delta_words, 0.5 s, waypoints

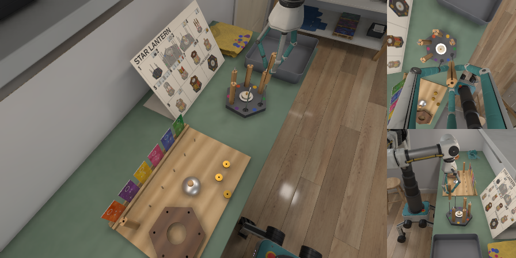R 213 483 520, 0 100 -1, 77 -1 -63, 16, tips 0 -14 199, 13 8 199, -12 8 199. Base. Camera 706, -7 85 52, 100 8 0

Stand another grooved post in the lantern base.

R right 5 down 12 away 4 tipaway 0 close 15t500515495i479488491m519488492 B500500500
